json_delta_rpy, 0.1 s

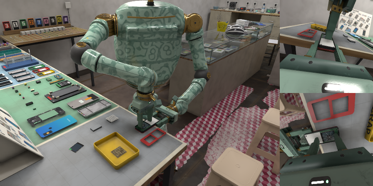R 489 -103 29, 1 1 -100, 59 -81 0, 49. L 459 -59 0, 58 -81 3, -81 -58 1, 50. Base. Camera 1198 -256 559, -87 16 -47, 17 99 1

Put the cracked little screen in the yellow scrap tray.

{"right": {"position": {"x": 0.6, "y": -0.7, "z": 0.3}}, "left": {"grip": 0.37}}
